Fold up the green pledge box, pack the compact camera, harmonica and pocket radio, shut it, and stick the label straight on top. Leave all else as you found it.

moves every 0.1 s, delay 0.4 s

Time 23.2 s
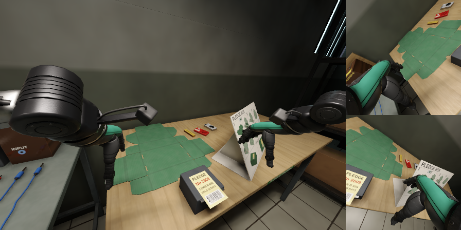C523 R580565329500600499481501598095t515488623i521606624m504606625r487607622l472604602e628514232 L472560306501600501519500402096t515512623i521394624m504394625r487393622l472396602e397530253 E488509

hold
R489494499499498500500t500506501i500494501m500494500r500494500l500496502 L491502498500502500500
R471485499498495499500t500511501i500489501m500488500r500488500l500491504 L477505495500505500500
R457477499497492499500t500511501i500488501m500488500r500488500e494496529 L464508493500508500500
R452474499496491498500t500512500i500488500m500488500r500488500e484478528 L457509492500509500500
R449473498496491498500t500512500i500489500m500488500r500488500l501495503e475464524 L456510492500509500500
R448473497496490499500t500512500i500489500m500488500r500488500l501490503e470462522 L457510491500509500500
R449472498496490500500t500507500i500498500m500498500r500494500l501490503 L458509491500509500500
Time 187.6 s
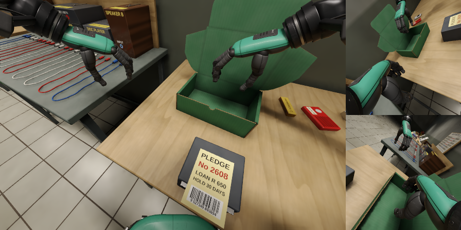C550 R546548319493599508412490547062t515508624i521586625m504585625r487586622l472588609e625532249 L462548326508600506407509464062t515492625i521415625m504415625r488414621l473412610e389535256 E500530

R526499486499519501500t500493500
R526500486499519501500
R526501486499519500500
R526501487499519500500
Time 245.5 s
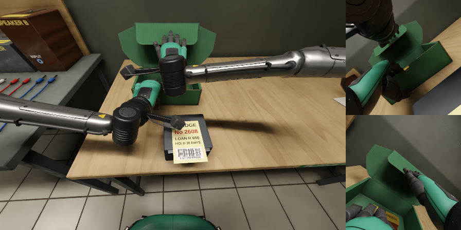C550 R501551351500576565500435576030t556604574i527642599m505657598r483645597l460622585e585518283 L493571330508581558489559420039t515480624i521426625m504426625r488425621l473423609e404521273 E500530

R502462486493501501500e504479493 L499470504500500499500
R507466488492500507500e512487491 L494463505499500496500
R513477488492500513500m500499501e523497489 L489465506497499493500i500499500
R516483489492501516500m500504496 L486473506494498488500
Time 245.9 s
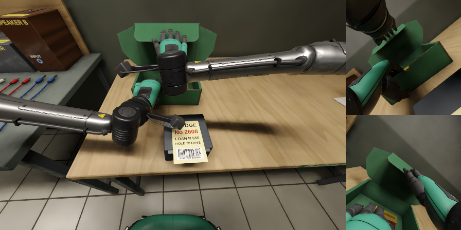C550 R501547346500577564500436577029t556604574i527644595m504653602r483645597l460622585e586517282 L493570330508581558489559420039t515480624i521426625m504426625r488425621l473423609e404521273 E500530

R516483489493501517500m501505495 L484481506492498484500
R516483489493501517500m501504495 L481485505492498483500
R517483489493501517500 L480487504492498483500
R519482490492500517500m500501499 L481488504492498482500
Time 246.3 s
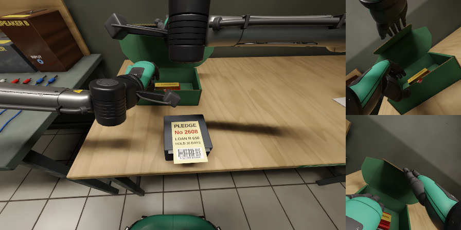C550 R504535341490582556508445583026t556604574i527643597m504648607r483645597l460622585e591511279 L490556332513582556494557418039t515480624i521426625m504426625r488425621l473423609e400516268 E500530

R520482491492500517500 L481489505492498482500e483504476
R521484493493501517500e525505480 L481488505492498483500
R521487495493501517500e523506480 L481488505491498483500
R521491499493501517500e522509480 L481488504491498482500
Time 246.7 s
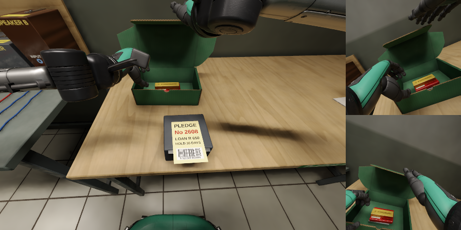C550 R511528336470583548521457588028t556604574i527643597m505653602r483645597l460622585e602514273 L483550334532583546509546412039t515480624i521426625m504426625r488425621l473423609e391518258 E500530

R521497504492500517500 L481489505492498482500
R519499509493500517500 L482488507492498483500
R518503511493501517500 L482490508492498483500
R517505512493501517500 L483488508492498483500
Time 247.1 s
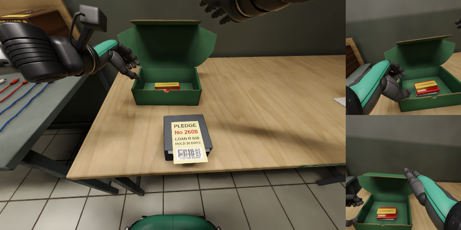C550 R518522333450577539531473591029t556604574i527643597m505654602r483645597l460622585e612516265 L476545335552577537521530407039t515480624i521426625m504426625r488425621l473423609e385520249 E500530

R517505513493501517500 L484488509492498483500
R517505513493501517500 L485488510492498483500
R518504514493501517500 L485489510491498483500
R519504514493501517500 L486489510491498483500
